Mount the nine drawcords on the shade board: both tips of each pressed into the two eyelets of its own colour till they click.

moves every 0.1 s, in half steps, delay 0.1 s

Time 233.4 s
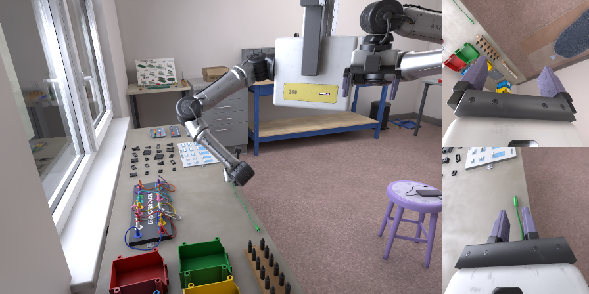C522 R503643525479545587597500523026e463571524 L589540425500600500587500450094e668514420

R474530584
R481532563
R492536535
R499534514500500500474
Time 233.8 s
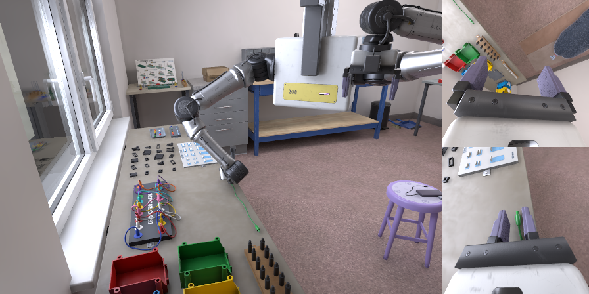C522 R499649540479545587597500523026e460572533 L589540425500600500587500450094e668514420

R499522504
R500510500
hold
R500502500
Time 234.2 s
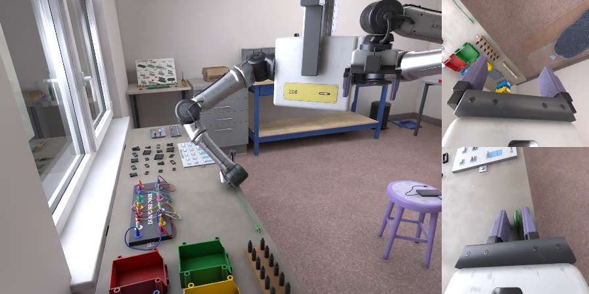C522 R499653541479545587597500523026e461574533 L589540425500600500587500450094e668514420

hold
hold
hold
hold
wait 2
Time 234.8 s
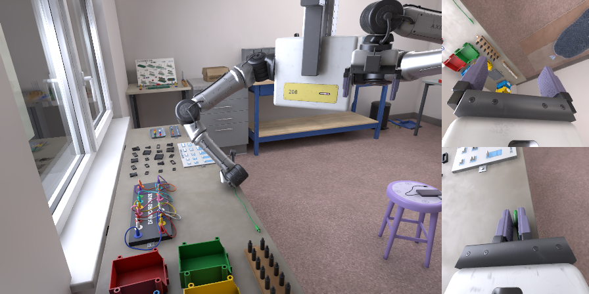C522 R499653541479545587597500523011e461574533 L589540425500600500587500450094e668514420

hold
R498472500
R496444499496500501500
R489428493485506503500
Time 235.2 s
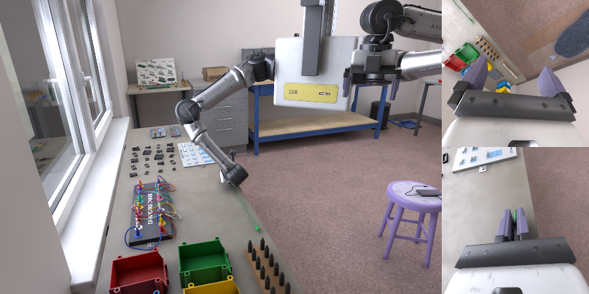C522 R499651541479545587597500523010e460574534 L589540425500600500587500450094e668514420

R482432490472512506500
R472438481466516506500e457426552
R461446473463516508500
R450454460463516508500
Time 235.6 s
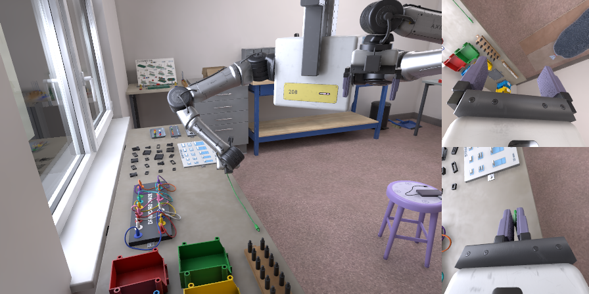C522 R496637539483559579598506516010e452561542 L589540425500600500587500450094e668514420

R443462452463516508500
R436470446464516506500
R433478445464516506500
R429486443463516508500
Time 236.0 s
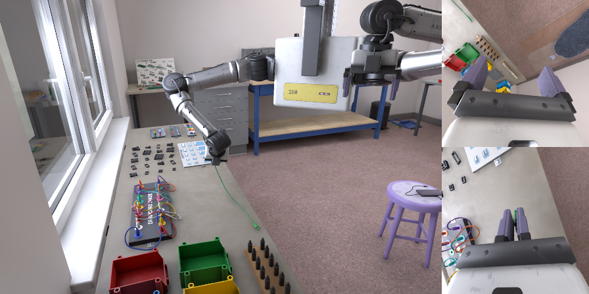C522 R484629529488577563599514502010e447549554 L589540425500600500587500450094e668514420

R431492443463516508500
R433496444463516508500
R433498445463516508500e497484530
R431498445463516508500e498486526
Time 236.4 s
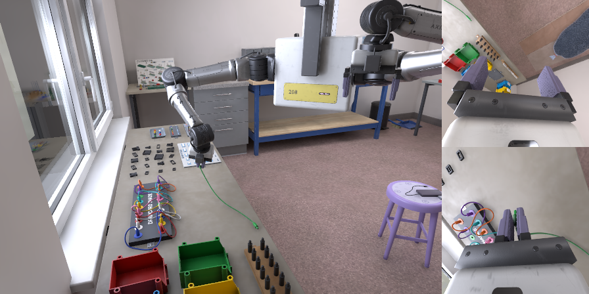C522 R470627518490590542598517486010e446545563 L589540425500600500587500450094e668514420

R431498443463516508500e499490522
R433500444463516510500e499494520
R435500444461514508500
R434502446461514508500
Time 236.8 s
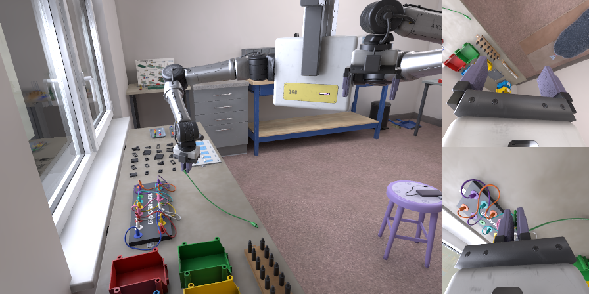C522 R456627506488597519594517470010e445543567 L589539425500600500587500450094e668514420

R434500446463516508500
R440502449463516508500
R445504452461516508500
R455514463461516508500
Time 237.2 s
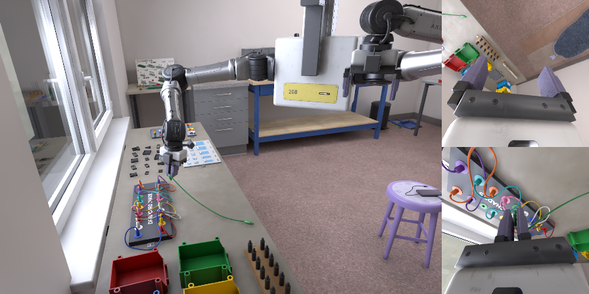C522 R443627495483598495589513456010e445544570 L589540425500600500587500450094e668514420

R465526473463516508500
R479546485463516508500
R490560491465516508500
R499564498476510505500e504528499
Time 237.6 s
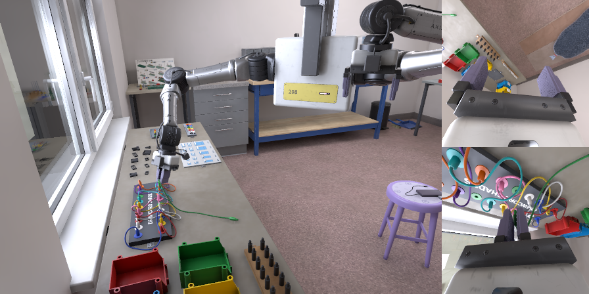C522 R434632489476593472583504444010e446547572 L589540425500600500587500450094e668514420

R502558500
R502546500
R502536500
R502520500
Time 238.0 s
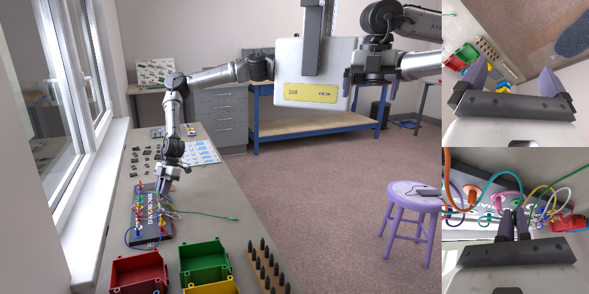C522 R434643488473589463580500440010e447553571 L589540425500600500587500450094e668514420

hold
R500500500
hold
R502502500
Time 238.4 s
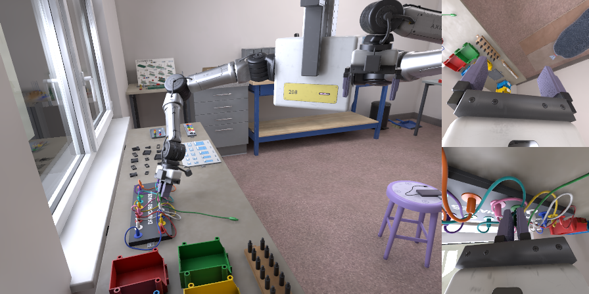C522 R434646488473589463580500440010e447554570 L589540425500600500587500450094e668514420

R502506500
R500510500
hold
hold
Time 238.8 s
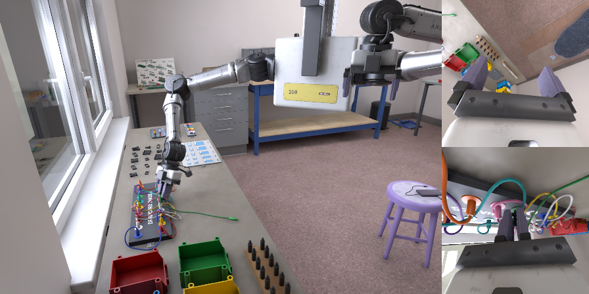C522 R434647489473589464580500440010e447555569 L589540425500600500587500450094e668514420

R497500493
R495500485
R491500477
R491498475
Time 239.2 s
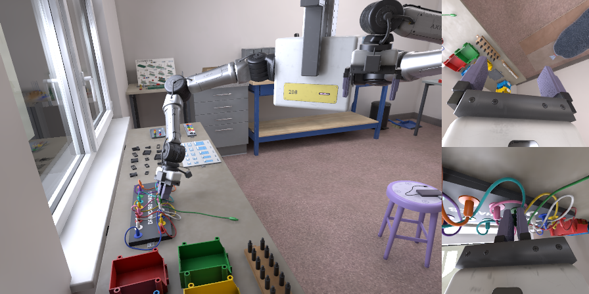C522 R434647487473589464580500440010e447555568 L589540425500600500587500450094e668514420

R494498482
R497500495
R504500511
R508500520
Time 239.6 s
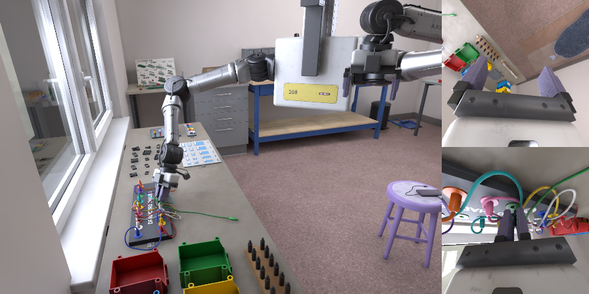C522 R433647484473589464580500440010e447556565 L589540425500600500587500450094e668514420

R506502518
hold
hold
hold
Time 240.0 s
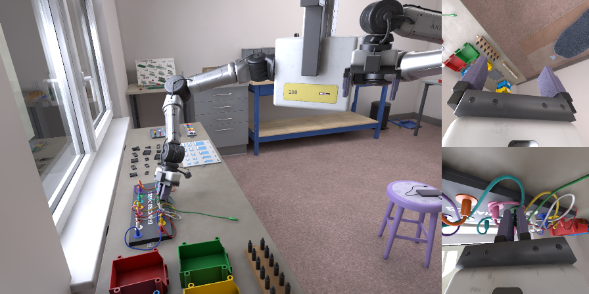C522 R434647487473589464580500440010e447555568 L589540425500600500587500450094e668514420

R500502500
hold
hold
hold
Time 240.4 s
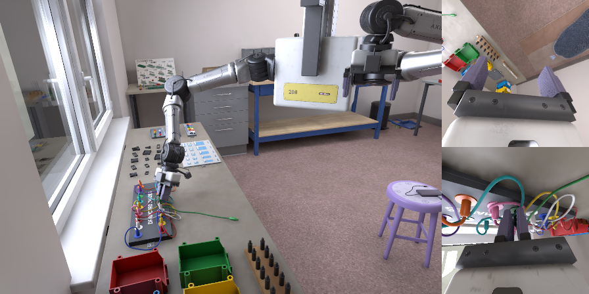C522 R434648487473589464580500440010e447556568 L589540425500600500587500450094e668514420

R501506502
R501512504
hold
hold
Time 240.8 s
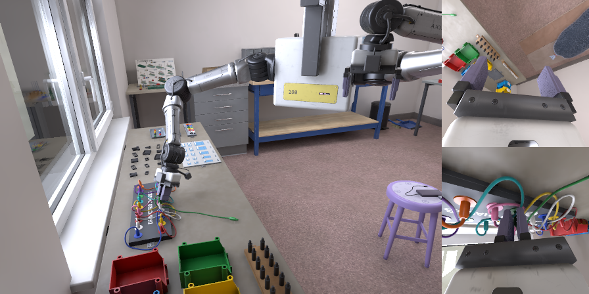C522 R434648487473589463580500441010e448556568 L589539425500600500587500450094e668514420

R503508507
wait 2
R502514509
R504520511
R504526511
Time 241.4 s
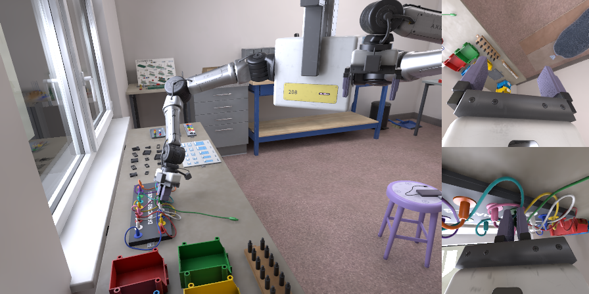C522 R434648487472588462580500441010e448556568 L589540425500600500587500450094e668514420

R505528513
hold
R505524513
hold
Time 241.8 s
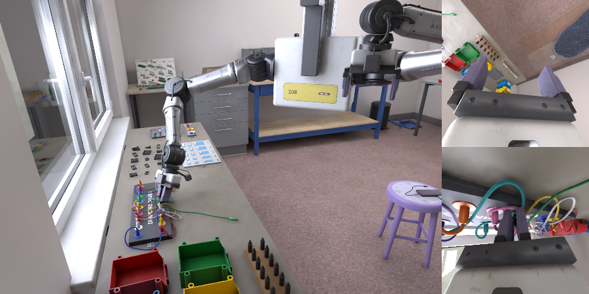C522 R434650487472588461580499441010e448557568 L589539425500600500587500450094e668514420

hold
R505528513
R507532516
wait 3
R502516509e499498485
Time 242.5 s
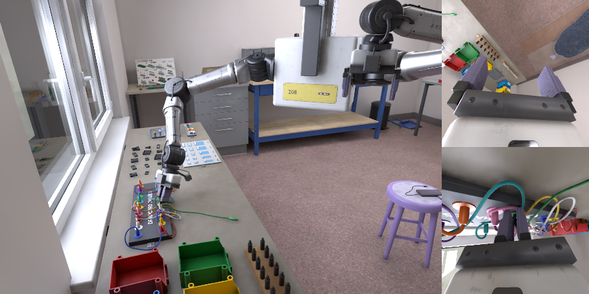C522 R434650487473588461580499441010e448557568 L589539425500600500587500450094e668514420

R501504502506500499510e497492485
R500500500506500499506
hold
hold
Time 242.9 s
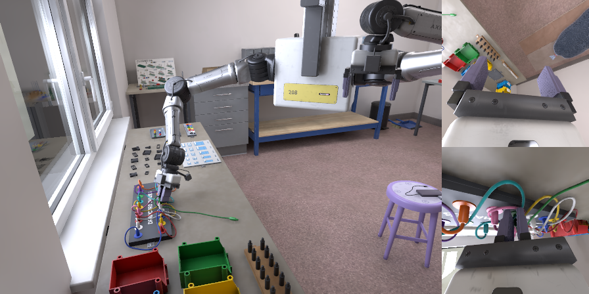C522 R434650487473589463580499441010e448556567 L589540425500600500587500450094e668514420

R500502502500500502500
hold
R500500502
R498486500
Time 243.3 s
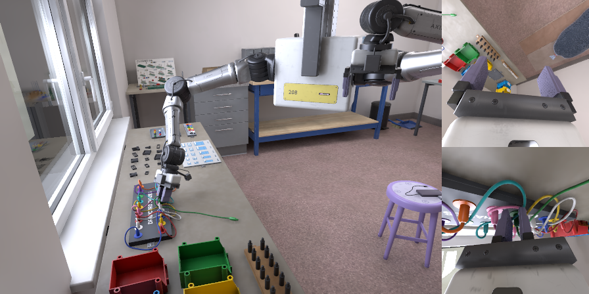C522 R434649487473589463580500441016e448556567 L589539425500600500587500450094e668514420

R497476497
R495478495
hold
hold
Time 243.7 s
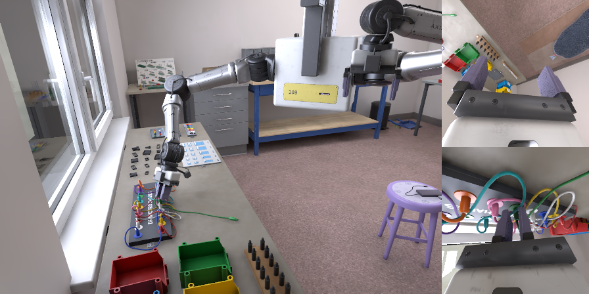C522 R433646486473589463580500441016e447554568 L589540425500600500587500450094e668514420

hold
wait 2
R500500500500500500484
hold
hold
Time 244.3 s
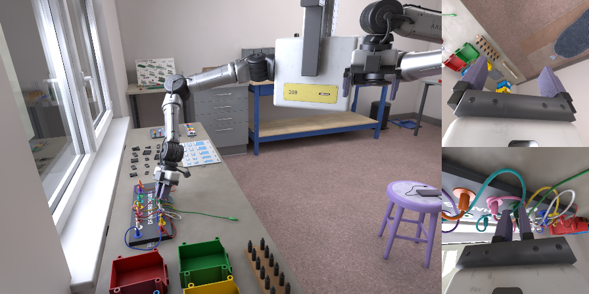C522 R433646486473589463580500441016e447554567 L589540425500600500587500450094e668514420

hold
hold
hold
R500502500
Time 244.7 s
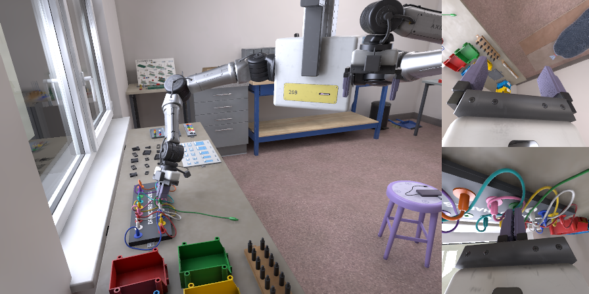C522 R433646486473589463580500441003e447554567 L589540425500600500587500450094e668514420

R500504500
R501508502
R503514507
R504520509
R506526512
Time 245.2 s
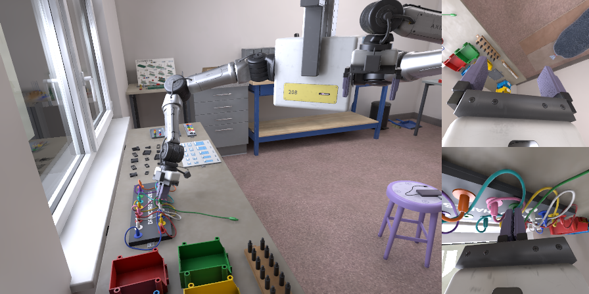C522 R433646486472589463580500441003e447555568 L589539425500600500587500450094e668514420

R508526510
hold
R506524510
hold
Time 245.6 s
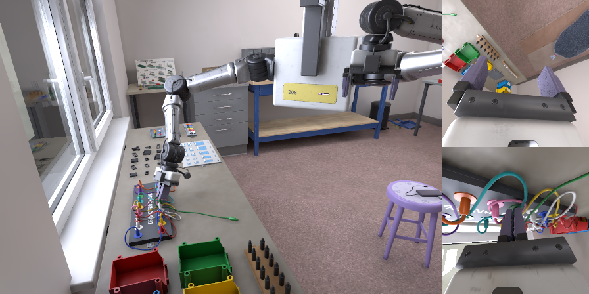C522 R433647486472588461581500441003e447555568 L589540425500600500587500450094e668514420

hold
R503514503
R502504499505500497523
R501502496
hold
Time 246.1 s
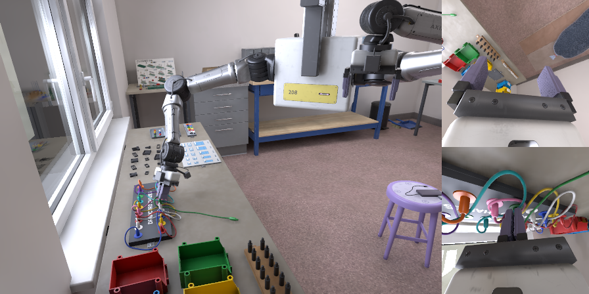C522 R433646486472588462581500441003e447555568 L589540425500600500587500450094e668514420

hold
hold
hold
R501494502
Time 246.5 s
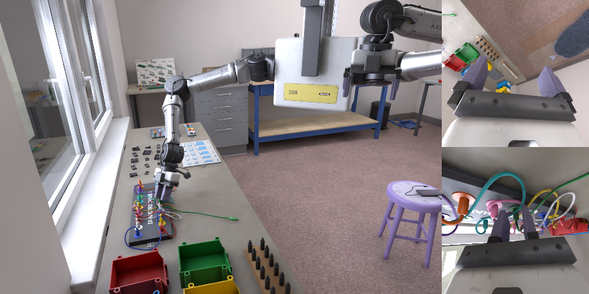C522 R433647486473589463581500441026e447555567 L589539425500600500587500450094e668514420

R507474512
R515448522
R520428529
R522424530500502498500e497456549
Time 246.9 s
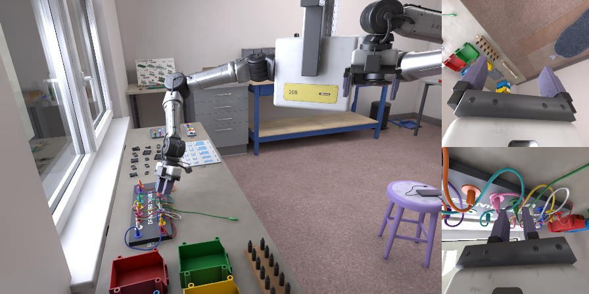C522 R435640489473589463581500441026e447553571 L589539425500600500587500450094e668514420

R518450521505508487500e498468526
R511480505508516475500
R512500494509520469500
R517502488510520467500
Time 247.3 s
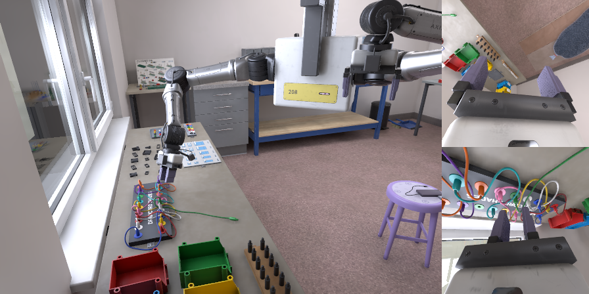C522 R438631492481593468576493435026e446546578 L589540425500600500587500450094e668514420

R526500485510520467500
R531498482510520467500
R537500482509520469500
R542502479509520469500
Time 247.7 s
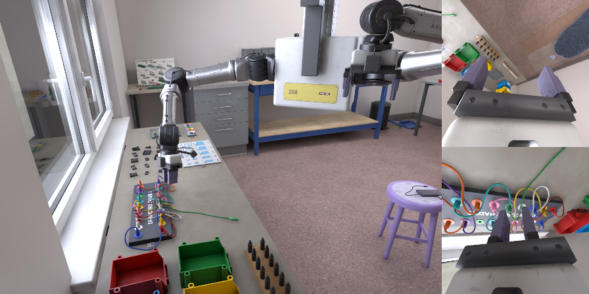C522 R444631489499597476562482424026e446547573 L589540425500600500587500450094e668514420

R544502477510520467500
R545500475510520467500
R545500475510520467500
R547500476510518467500e502508466
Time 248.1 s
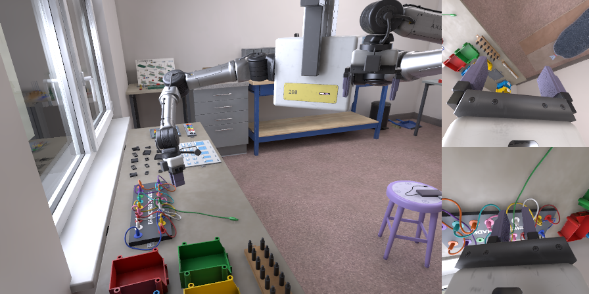C522 R453631484518597481546475415026e446549567 L589540425500600500587500450094e668514420

R547502476510520467500
R545500475509520469500
R544500477511520470500
R544500477509520469500
